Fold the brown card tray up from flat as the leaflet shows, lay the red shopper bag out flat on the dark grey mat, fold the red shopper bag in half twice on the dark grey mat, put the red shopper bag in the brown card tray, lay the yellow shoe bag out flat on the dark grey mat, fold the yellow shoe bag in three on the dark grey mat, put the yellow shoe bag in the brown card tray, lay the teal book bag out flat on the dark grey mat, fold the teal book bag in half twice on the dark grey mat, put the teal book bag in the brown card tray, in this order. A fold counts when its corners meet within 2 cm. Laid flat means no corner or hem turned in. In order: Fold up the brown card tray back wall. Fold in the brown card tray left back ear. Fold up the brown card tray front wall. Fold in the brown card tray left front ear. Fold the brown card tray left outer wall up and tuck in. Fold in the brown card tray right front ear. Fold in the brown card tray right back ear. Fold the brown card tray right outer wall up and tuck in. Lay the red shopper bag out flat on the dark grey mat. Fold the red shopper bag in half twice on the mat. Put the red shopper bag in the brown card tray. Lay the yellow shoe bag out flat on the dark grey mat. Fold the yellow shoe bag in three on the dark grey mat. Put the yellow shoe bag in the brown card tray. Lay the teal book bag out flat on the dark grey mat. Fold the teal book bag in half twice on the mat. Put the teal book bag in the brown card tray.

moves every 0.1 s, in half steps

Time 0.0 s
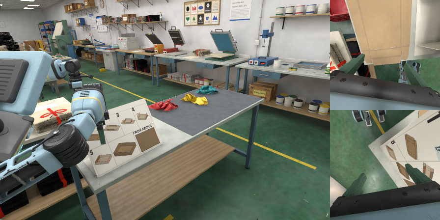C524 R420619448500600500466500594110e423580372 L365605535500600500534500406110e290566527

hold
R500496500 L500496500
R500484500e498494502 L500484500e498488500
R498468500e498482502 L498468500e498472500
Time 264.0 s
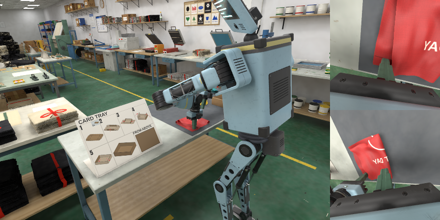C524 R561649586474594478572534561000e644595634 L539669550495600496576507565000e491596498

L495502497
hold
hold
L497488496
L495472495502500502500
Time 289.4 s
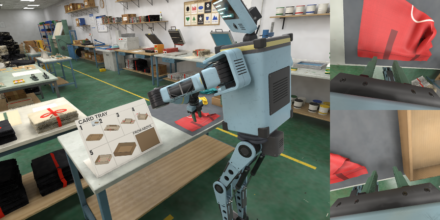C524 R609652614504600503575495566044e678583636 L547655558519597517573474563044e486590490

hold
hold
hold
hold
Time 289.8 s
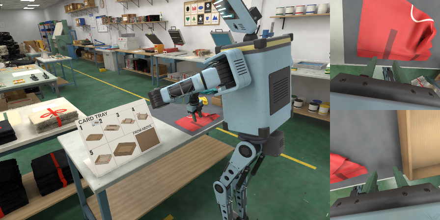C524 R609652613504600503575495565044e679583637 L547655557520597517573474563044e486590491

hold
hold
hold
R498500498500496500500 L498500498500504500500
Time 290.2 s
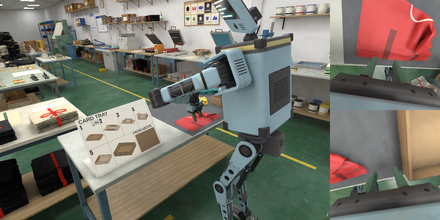C524 R609652613504600503575495566044e679583637 L547655557520597517573474563044e486590491

R494502493500472500500 L496500493503528504500
R491504486498446498500 L493502487504554507500
R488506480498434498500 L491502486504566509500
R486506480498432500500 L489500486506568509500
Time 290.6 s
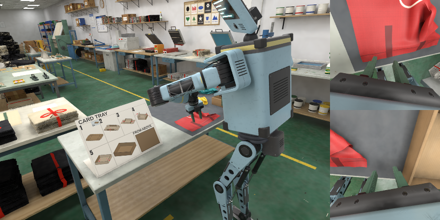C524 R607653611503600503549496587044e676583637 L546655555520597512591477535044e486587491

R486506482498430500500 L489502484506570509500
R486506482500432500500e477494507 L489502484504568509500e494474509
R486506480500432500500 L489502484504568509500
R488504480498432498500 L487500486506570509500
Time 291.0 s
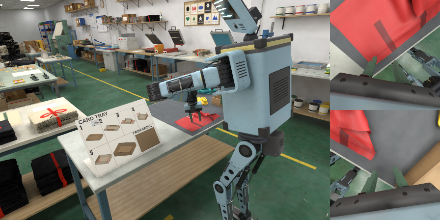C524 R604654606501600504492497600044e671583638 L543656551518598505596484477044e484583493

R488504482498432498500 L489502484504568507500
R488506482498432498500 L489500484504568509500
R488506480498432498500 L489502486506568509500
R488504482498434500500e475492505 L489502486506568509500e496480511
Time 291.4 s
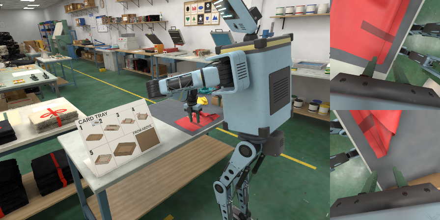C524 R601655603501600502449498586044e666583639 L541656548513599501576490436044e484580494

R486504482498434500500e475490505 L487502486504568509500e496478511
R488506480498432498500e474494503 L487500486504568509500e498480509
R488506480498432498500e474494501 L487500486506568509500
R488506480498432500500e474494501 L487502486506568509500
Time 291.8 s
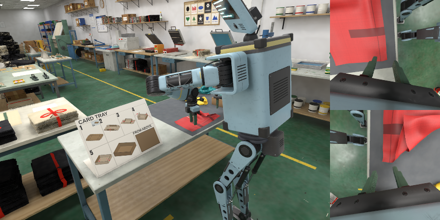C524 R598657598500600501410500544044e661581640 L538656545505600499528498404044e483575496

R488504480498432500500 L487500486504568509500
R490506482498438498500 L489500488504564507500
R492504489500462500500 L492500493503540504500
R498500498500488500500 L498502498500512502500
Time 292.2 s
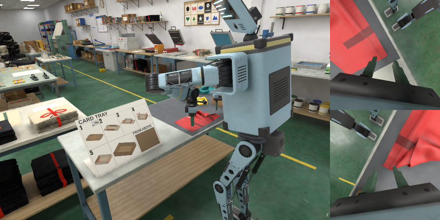C524 R596657595500600500400500509044e655580640 L536656543500600500491500400044e482572495

hold
R500500500500500500500
R500506500 L500504500
R502530500501496504500 L499530496502500500500
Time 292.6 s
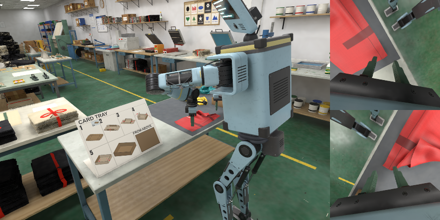C524 R596659595499600500400499508044e655580640 L536657543500600500491500400044e483572496

R502556502501494506500 L501556494504500499500
R502558502501496504500 L501556496
R500546502 L500544498
R500532500 L500532498
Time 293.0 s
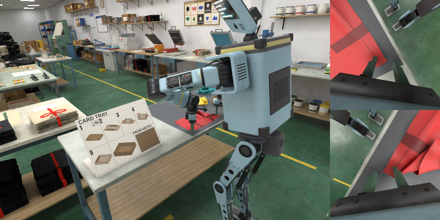C524 R597670595497600501400497505044e656586638 L536669542500600501492501400044e484579496

R500522500 L502522500
R500510500
L500506500
hold
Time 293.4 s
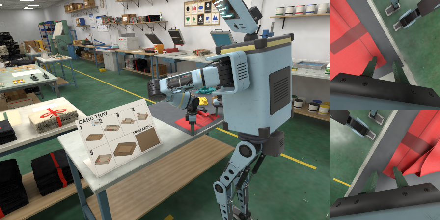C524 R597671595498600501400498505044e656587638 L536670542500600502492502400044e484580495

hold
R496508501498500502495 L501506504500500500495
R492506500498500502488 L502506508500500500488
R488504500501500504500 L502506510
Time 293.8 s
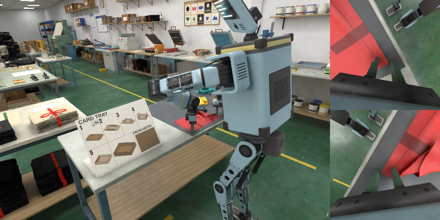C524 R596671595497600500400497505032e656587638 L536670543500600503492503400032e484581496

R490504502501500504492 L501506506498500498492
R486504501 L502506510500500498500
R486504501501500506490 L502506508500500500490
R484504501500500508500 L500506510502500500490
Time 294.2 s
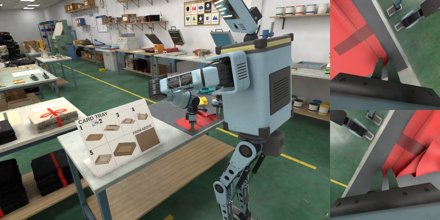C524 R594671595495600500400495505016e655587638 L536670545500600504492504400014e485581497

R488504502499500506492 L500506508502500498493
R484506501501500506492 L500506510506500499493
R486506503501500504495 L500506510506500499500
R486504503 L500506510506500499500
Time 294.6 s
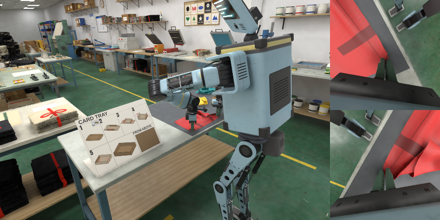C524 R592671595492600500400492504002e655587638 L536670546500600506492506401005e485581497

L500504510506500499495
R492504502
R494502501 L499502506
R496488501500502500500e493488504 L499488504498500500500e498486509
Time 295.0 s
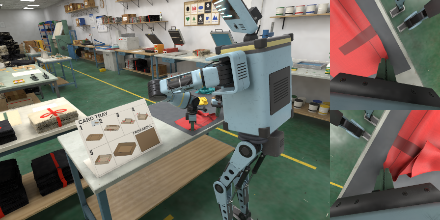C524 R592670595492600500400492505002e654588638 L536669547501600508491508401002e485581497

R498470500499502496500 L499470504496500501500
R500460500500500492500 L500460502494500499500
R500462500500500492500 L500462498494500499500
R500476500 L500476500
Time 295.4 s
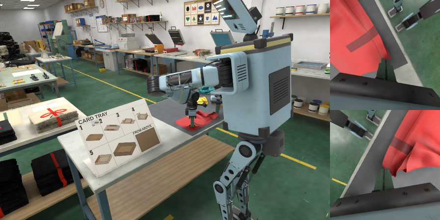C524 R591663596496600501400496505002e652583639 L536661548501600505491505400002e484576498

R500492500 L500492500498500500500
L500500500
hold
R500498500 L498498500
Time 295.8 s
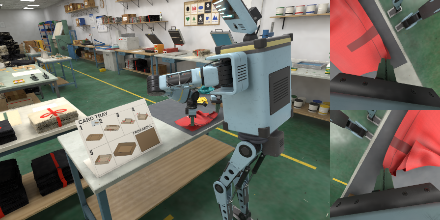C524 R591662595496600500400496505002e652582639 L536661548500600504491504400002e484575498

R486468511495510505500 L489468517503488495500
R469428527490524512500 L479428537510476488500
R460406533487532515500 L473406548513470485500
R458404533487532515500 L471404549513468485500e489452468
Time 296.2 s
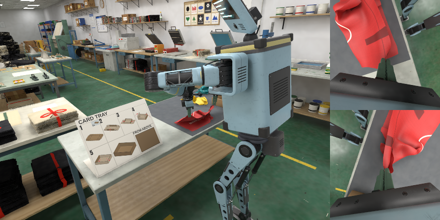C524 R584646601487599495403489524002e657576641 L532645556507599512510511401002e481569493

R458404535487532517500 L471406549513470485500e492454471
R456402536487534517500 L470404551515470485500
R458404535487532517500 L469404549513468485500
R458406535487532517500e515462503 L469404549513468485500
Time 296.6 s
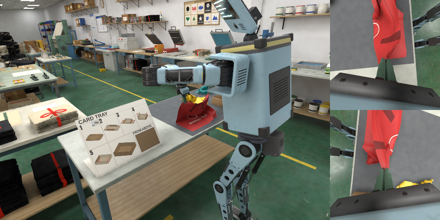C524 R575625609473596490414480548002e662568642 L525623566514596525535519408002e480560487

R457406538487530517500 L468406552514470487500
R456408542489528515500 L466410552514474487500
R452416547491524514500 L460418555514476487500
R449422551491520516500 L455422558514480489500e501476504
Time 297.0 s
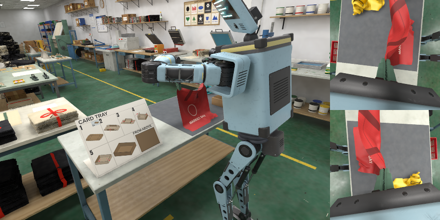C524 R565605619460591489428476566002e663561642 L518604578518591538554524419002e480555485

R450434555493516516500 L451434559515486493500e502478512
R451442557495512515500 L451442561513488495500
R447450560497508513500 L448448562513492495500
R446456564499504513500 L444456563513496495500
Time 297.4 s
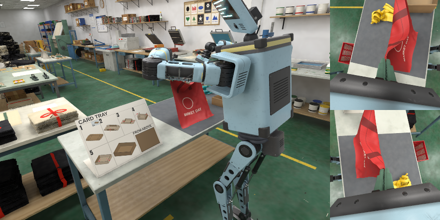C524 R555594630451586489436473572002e659558643 L508592590518586547560528425002e481551489

R445460569500502512500 L440464566514498497500
R443464571501500514500 L437466568512500500500e509496541
R442466573501498514500 L435466569512502500500e510496549
R444468575502498512500 L435466571515502501500e513500552
